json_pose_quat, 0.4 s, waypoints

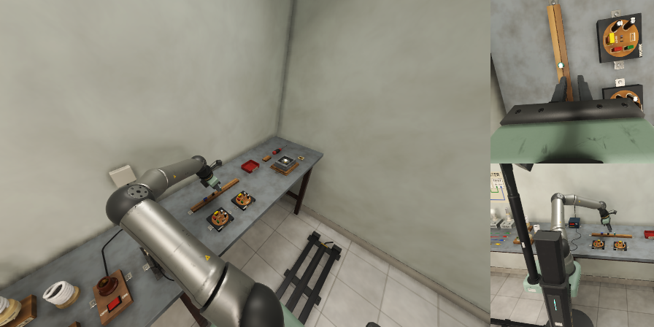R 560 -287 879, -1 -36 -93, -100 6 -1, 21. Base. Camera -7 86 1523, 55 -59 -58, -73 -68 0
{"arm": {"position": [0.560, -0.287, 0.879], "rotation": [0.130, 0.674, -0.715, 0.131], "gripper": 0.021}, "base": [0.000, 0.000, 0.000]}

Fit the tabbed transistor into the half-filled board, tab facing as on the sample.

{"arm": {"position": [0.584, -0.268, 0.867], "rotation": [0.137, 0.669, -0.719, 0.130]}}
